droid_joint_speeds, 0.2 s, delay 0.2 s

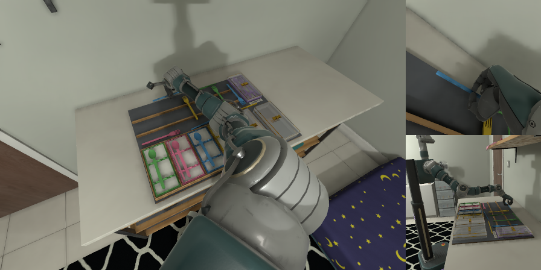R joints 34 42 -13 56 28 -53 22, 631 -531 38, 4 -2 -100, 85 -52 4, 0, tips 17 37 106, 19 54 108, 7 45 64, -10 42 58, -22 41 52. Torso joints 741. Base. Head -56 55. Camera 94 -65 656, 32 -47 -82, -83 -56 0

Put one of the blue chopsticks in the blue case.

[-0.30, 0.17, 0.08, 0.43, 0.27, -0.09, -0.16, 1.00, 0.000, 0.000, 0.000, 0.000, 0.000, 0.000, 0.000, 0.000, 0.000, 0.000, 0.000, 0.000, 0.000, 0.000, 0.000, 0.000, 0.000, 0.000, 0.00, 0.00, 0.00]
